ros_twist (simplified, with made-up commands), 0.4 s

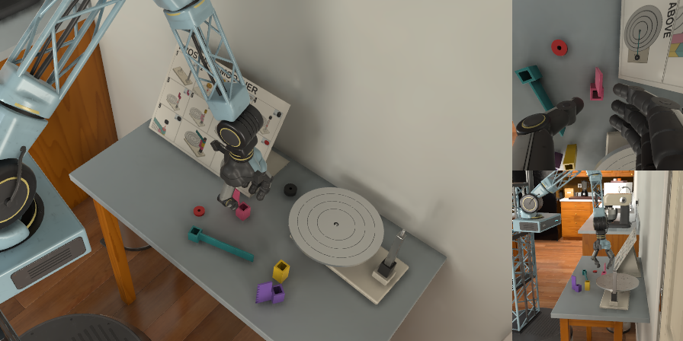R 606 -72 895, 9 1 -100, 99 10 9, 46, tips 0 -36 176, 30 34 178, 0 34 178, -30 33 178. Base. Camera 16 -740 2026, 45 48 -76, 77 -64 6

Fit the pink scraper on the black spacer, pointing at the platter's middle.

twist: {linear: {x: 0.004, y: 0.003, z: -0.015}, angular: {x: 0.00, y: 0.00, z: 0.02}}
gripper: {position: 0.046}
thumb: {thumb_x: 0.000, thumb_y: 0.000, thumb_z: 0.000}
index: {index_x: 0.000, index_y: 0.000, index_z: 0.000}
middle: {middle_x: 0.000, middle_y: 0.000, middle_z: 0.000}
ring: {ring_x: 0.000, ring_y: 0.000, ring_z: 0.000}
cmd_vel: {linear: {x: 0.000, y: 0.000}, angular: {z: 0.000}}
